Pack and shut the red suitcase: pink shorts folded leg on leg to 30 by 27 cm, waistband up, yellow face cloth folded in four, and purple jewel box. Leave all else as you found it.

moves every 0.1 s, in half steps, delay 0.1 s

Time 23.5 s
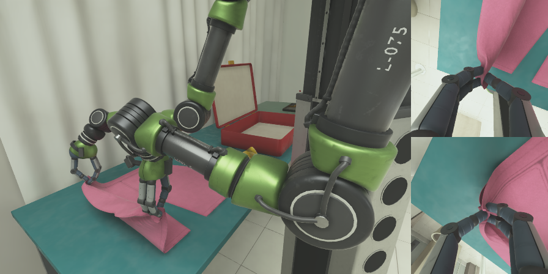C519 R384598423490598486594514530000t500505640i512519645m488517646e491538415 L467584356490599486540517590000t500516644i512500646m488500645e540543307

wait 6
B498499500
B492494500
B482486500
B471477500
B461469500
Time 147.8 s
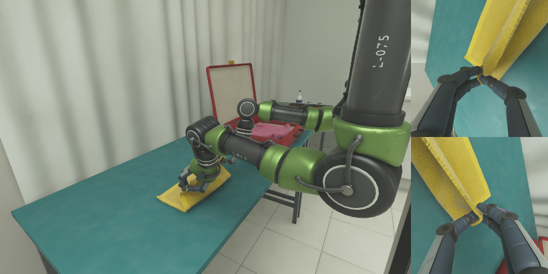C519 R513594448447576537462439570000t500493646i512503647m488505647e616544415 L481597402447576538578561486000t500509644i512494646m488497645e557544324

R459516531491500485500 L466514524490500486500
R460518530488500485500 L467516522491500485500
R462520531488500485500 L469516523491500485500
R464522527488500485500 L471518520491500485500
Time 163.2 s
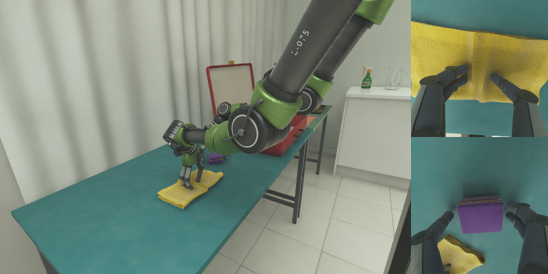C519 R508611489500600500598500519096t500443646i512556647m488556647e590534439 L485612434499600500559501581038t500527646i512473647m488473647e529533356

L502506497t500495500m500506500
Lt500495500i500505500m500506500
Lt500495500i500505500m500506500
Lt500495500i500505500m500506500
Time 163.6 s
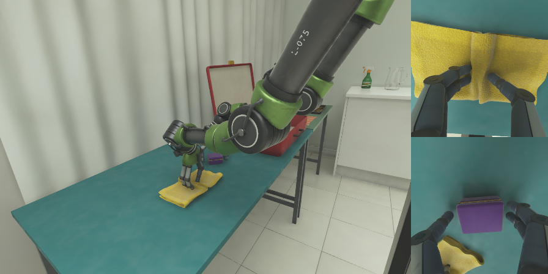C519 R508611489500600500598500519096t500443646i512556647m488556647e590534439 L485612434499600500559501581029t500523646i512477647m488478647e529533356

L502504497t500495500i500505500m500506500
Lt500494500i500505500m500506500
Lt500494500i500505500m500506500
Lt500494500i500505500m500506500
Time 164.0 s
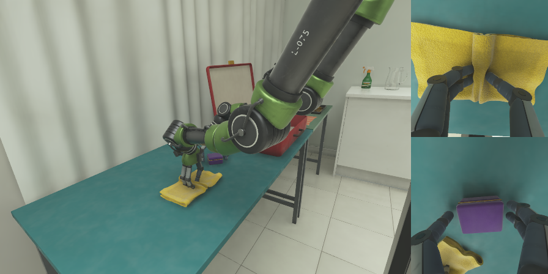C519 R508611489500600500598500519096t500443646i512556647m488556647e590534439 L485612434499600500559501581020t500519646i512482647m488483647e529533356

Lt500498500i500506500m500506500
Lt500499499i500506500m500507499
Li500506500m500507499
Li500507499m500507499
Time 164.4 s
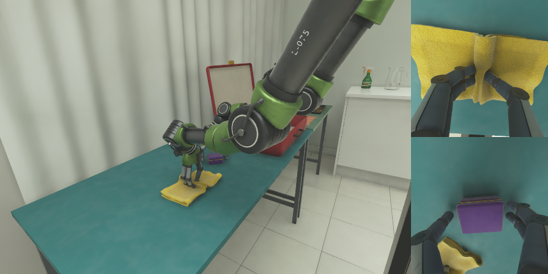C519 R508611489500600500598500519096t500443646i512556647m488556647e590534439 L485612434499600500559501581014t500518647i512486647m488487647e529533356

L504506498i500507499m500507499
Li500507499m500501499
hold
Lt500492497i500506497m500507497
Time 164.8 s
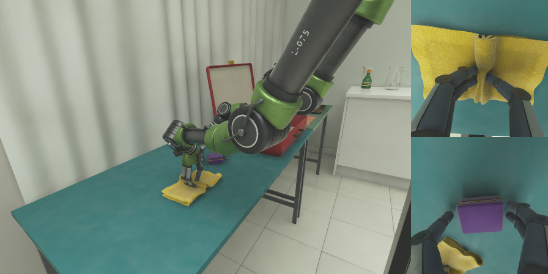C519 R508611489500600500598500519096t500443646i512556647m488556647e590534439 L485612434499600500559501581012t500519646i512490647m488490647e529533356

L504504498t500479491i500515493m500517493
Lt500468483i500524487m500526488
Lt500467481i500525486m500526486
L502504497t500468481
L502506497
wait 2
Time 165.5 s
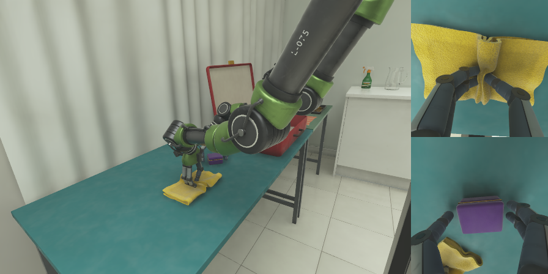C519 R508611489500600500598500519096t500443646i512556647m488556647e590534439 L485612434499600500559501581005t500515645i512493646m488493646e529533356

L502504497
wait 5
Rt500507500i500493500m500492500
Rt500511500i500489500m500488500
Ri500489500m500488500
Rt500511500i500489500m500488500
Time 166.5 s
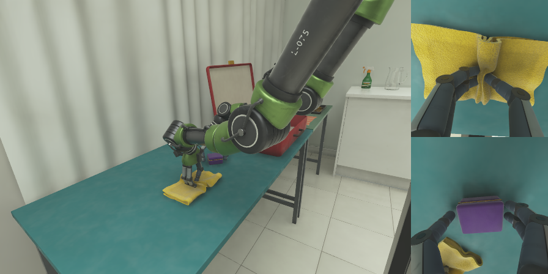C519 R508611489500600500598500519085t500448646i512551647m488550647e590534439 L485612434499600500559501581005t500515645i512493646m488493646e529533356

Rt500511500i500489500m500488500
Rt500511500i500488500m500488500
Rt500500499i500500499m500499500
Rt500505499i500498499m500497499
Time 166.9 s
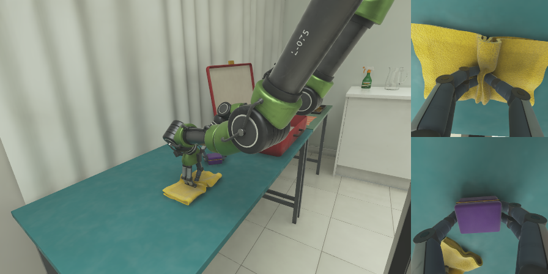C519 R508611489500600500598500519066t500457646i512540647m488540647e590534439 L485612434499600500559501581005t500515645i512493646m488493646e529533356

Rt500511498i500494499m500493499
Rt500515498i500490499m500490499
Rm500489499
Rt500514498i500488499m500487499
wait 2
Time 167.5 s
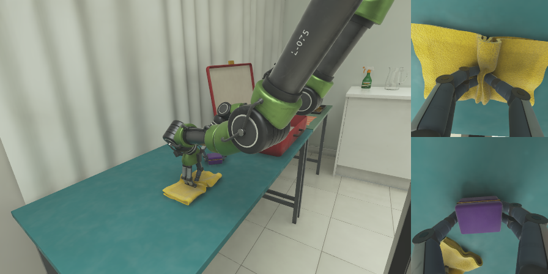C519 R508611489500600500598500519064t500459645i512540646m488540647e590534439 L485612434499600500559501581005t500515645i512493646m488493646e529533356

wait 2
R501490498 L502498497
R501480498 L502490497
R501470498 L502478497
R501462498 L502468497
R502454497 L501458498
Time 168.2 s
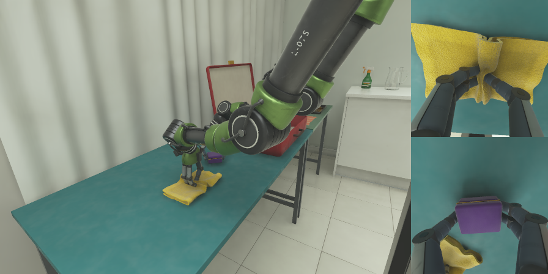C519 R508609489500600500598500519064t500459645i512540646m488540647e591535438 L485611434500600500559501581005t500515644i512493646m488493646e530533356

R504448498 L501452498
R504444498 L501446498501500498500
R503442499 L501442498
R503440499 L501438498
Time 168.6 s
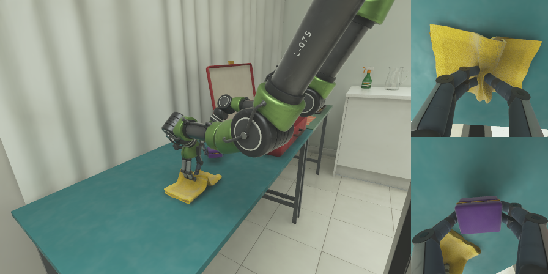C519 R508600489500600500598500519064t500459645i512540646m488540647e592536437 L485602433500600500559500581005t500515644i512493645m488493646e531534354

R504438498 L501436498
R505438496 L501436498
R508438495 L502434497
R514440492 L502434497502500504500
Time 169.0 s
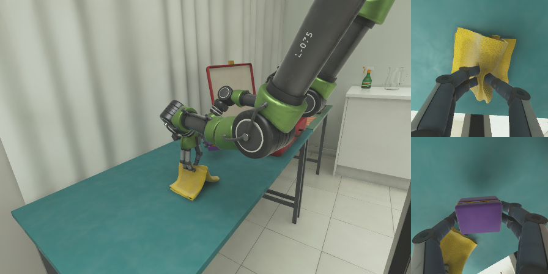C519 R508591489500600500598500519064t500459645i512540646m488540647e593536437 L485593434500600500559500581005t500515644i512493645m488493646e531534354

R520440491 L500434496504502505500
R527444486 L500438493506502509500
R530446486 L498440492506502509500
R534452483 L499442490506502509500
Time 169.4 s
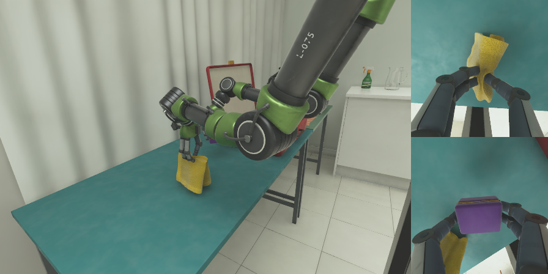C519 R511582487500600500598500519064t500459645i512540646m488540647e594537436 L485583433498600502559500581005t500515644i512493645m488494646e532535353

R535456482 L499446490506504509500
R534460483 L499452490506504509500
R533466485 L499458490505502508500
R527472486 L498464492506502506500
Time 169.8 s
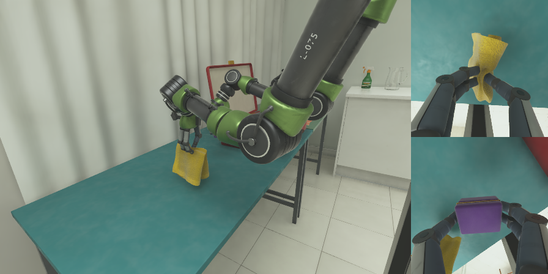C519 R516574485500600500598500519064t500459645i512540646m488540647e598538433 L484574432492600506561500580005t500515644i512493645m488494646e534536351

R524478489 L498470492504502505500
R515486491
L500490496
hold
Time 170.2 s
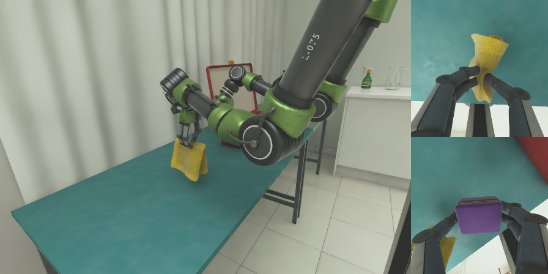C519 R520571483500600500598500519064t500459645i512540646m488540647e600539432 L484569431489599508561500579005t500515644i512493645m488494646e534537350

R501496498
hold
hold
hold
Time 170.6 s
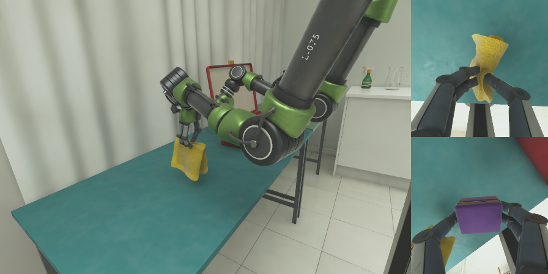C519 R521570483500600500598500519064t500459645i512540646m488540647e600539432 L484569431489599508561500579005t500515644i512493645m488494646e534537350

R501498498
hold
hold
hold
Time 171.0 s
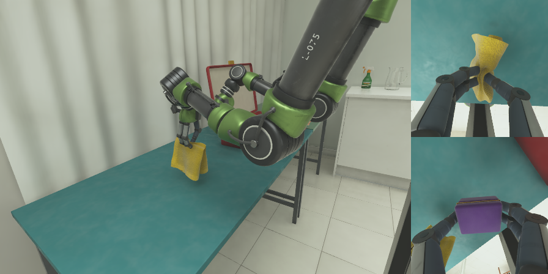C519 R521570483500600500598500519064t500459645i512540646m488540647e600539432 L484569431489599508561500579005t500515644i512493645m488494646e534537350

hold
hold
hold
hold
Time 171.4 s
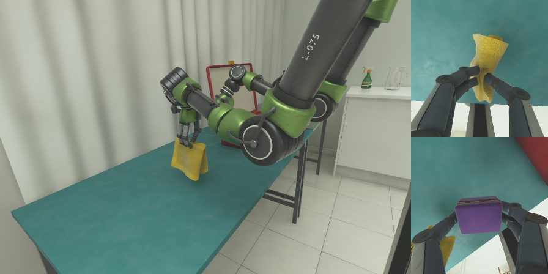C519 R520570483500600500598500519064t500459645i512540646m488540647e600539432 L484569431489599508561500579005t500515644i512493645m488494646e534537350

hold
hold
hold
hold
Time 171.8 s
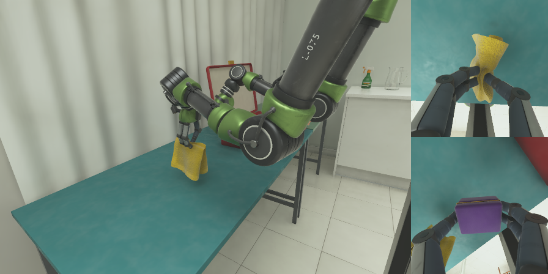C519 R521570483500600500598500519064t500459645i512540646m488540647e600539432 L484569431489599508561500579005t500515644i512493645m488494646e534537350

hold
hold
hold
hold
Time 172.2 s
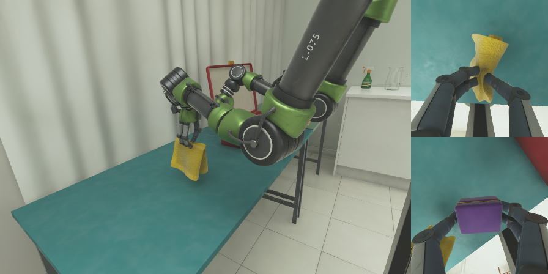C519 R521570483500600500598500519064t500459645i512540646m488540647e600539432 L484569431489599508561500579005t500515644i512493645m488494646e534537350

L503496499501504503500
L503492499502508508500
L504490500503512511500
L504488500503514514500
L504488500502518515500
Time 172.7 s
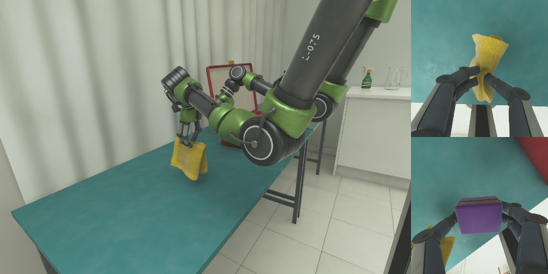C519 R520570483500600500598500519064t500459645i512540646m488540647e600539432 L484568431486599509564502577004t500515644i512493645m488494646e535537350

L506486501503520518500
L506484501503524521500
L507484500504526524500
L507482500503528525500
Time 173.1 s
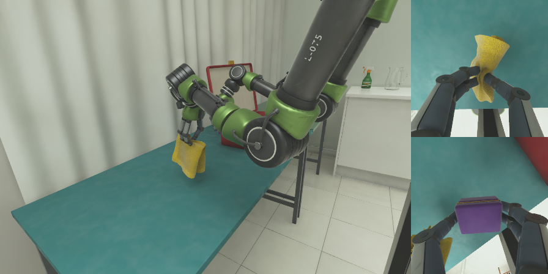C519 R521570483500600500598500519064t500459645i512540646m488540647e600539432 L484566432478597512571507570004t500515644i512493646m488494646e537537349

L509482501505528526500t500470482
L508482503505530526500
L508484503504532528500
L508484503504534531500
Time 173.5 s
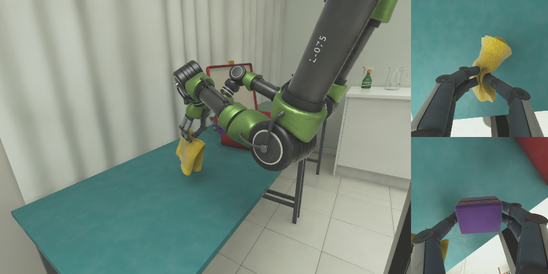C519 R521570483500600500598500519064t500459645i512540646m488540647e600539432 L485563432467592519580517558004t500514644i512493646m488494646e540539347

L509484501504534531500
L509484501506534532500
L509484501504536531500
L509486501499536532500
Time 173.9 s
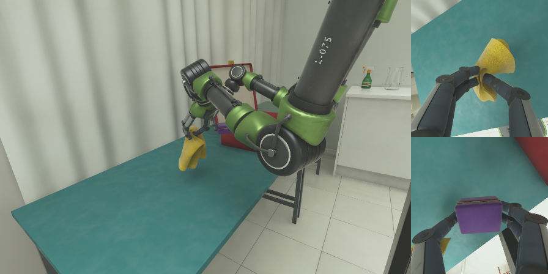C519 R521570483500600500598500519064t500459645i512540646m488540647e600539432 L486561433456585529585530543003t500514644i512493646m488494646e543540344

L508486503493536531500
L510488504487534532500t500471483
L510488504484532533500
L510488504483532532500
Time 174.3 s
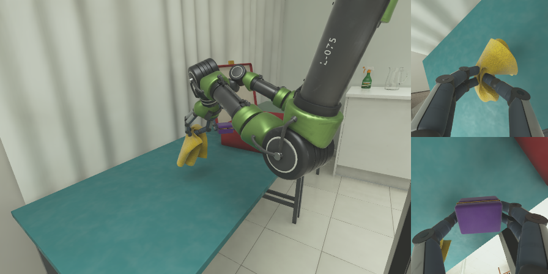C519 R521570483500600500598500519064t500459645i512540646m488540647e600539432 L487559434448577536585546525003t500514643i512493646m488494646e545541343

L508488503481530531500
L508490503481530531500
L508490503482530529500
L508492503484530530500
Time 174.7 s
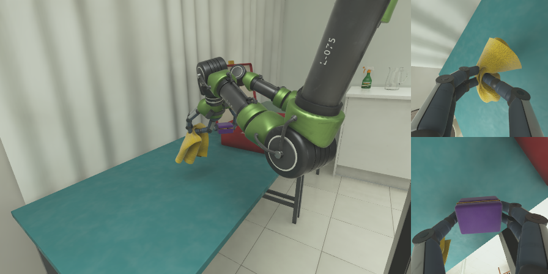C519 R521570483500600500598500519064t500459645i512540646m488540647e600539432 L488557435441571539578562505003t500514643i512493646m488494646e547541343

L509492501483528527500
L509492501484526525500
L506492501485524524500
L506494501488522523500
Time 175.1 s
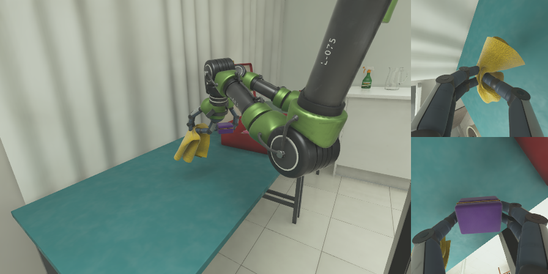C519 R521570483500600500598500519064t500459645i512540646m488540647e600539432 L489556435437565542567573487003t500513643i512493646m488494646e548541343

L506496501489522521500
L507496500490520520500
L507496500489518517500
L506496499490514515500
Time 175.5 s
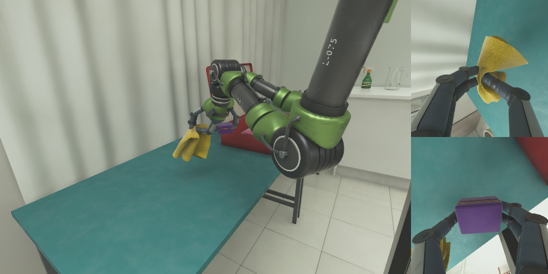C519 R521570483500600500598500519064t500459645i512540646m488540647e600539432 L490555436435560546555579474003t500513643i512493646m488494646e549541343

L503496499493512512500
hold
hold
hold
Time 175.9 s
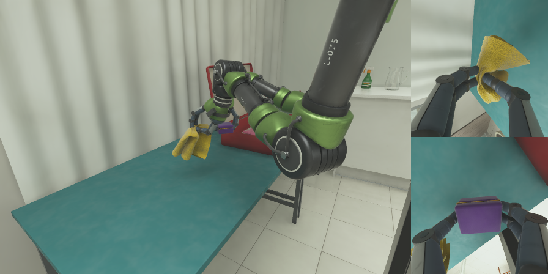C519 R521570483500600500598500519064t500459645i512540646m488540647e600539432 L490554436434558548547582467003t500513643i512493646m488494646e550541342

L502500497499500502500
hold
hold
L501498498
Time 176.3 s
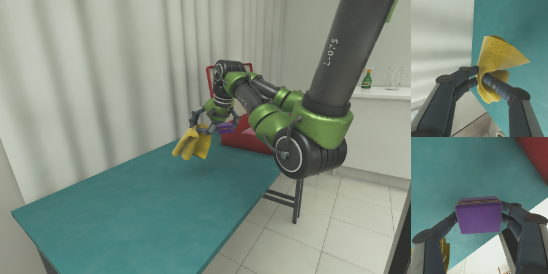C519 R521570483500600500598500519064t500459645i512540646m488540647e600539432 L490554436434558548547582466003t500513643i512493646m488494646e550541342

hold
Rt500513499m500487498 B500497500
B500492500
B500484500
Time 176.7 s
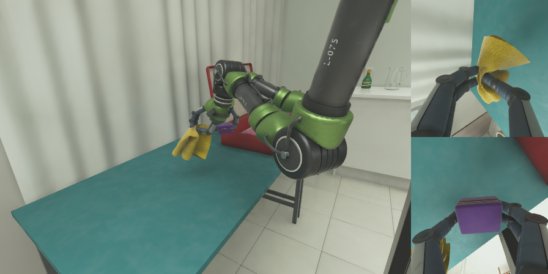C519 R521570483500600500598500519064t500459645i512540646m488540647e600539432 L491554437434558548547582466003t500513643i512493646m488494646e550541343

B501476500
B501468499
B501461499
B501455499
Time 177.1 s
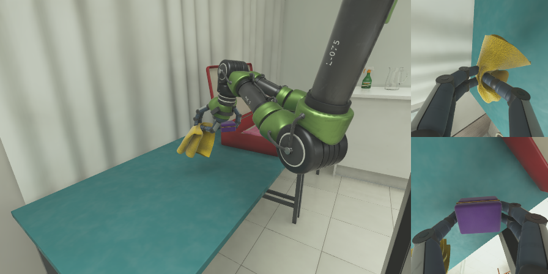C519 R525570490501600500598499519064t500458645i512540647m488539646e605539440 L495554444434558548547582467003t500513643i512493646m488494646e555541350

B501449500
B501444499
B502439499
B502436499
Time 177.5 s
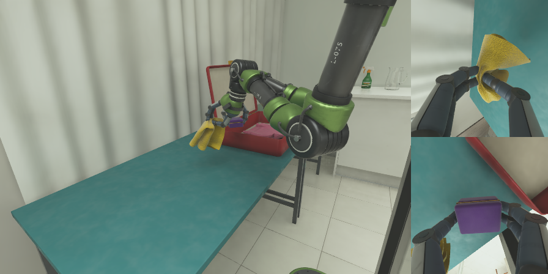C519 R537570508501600500598499519064t500458645i512540647m488539646e617539456 L507554461434558548547582466003t500513643i512493646m488494646e567541367

B502433499
B501431499
B502429499
B502429499
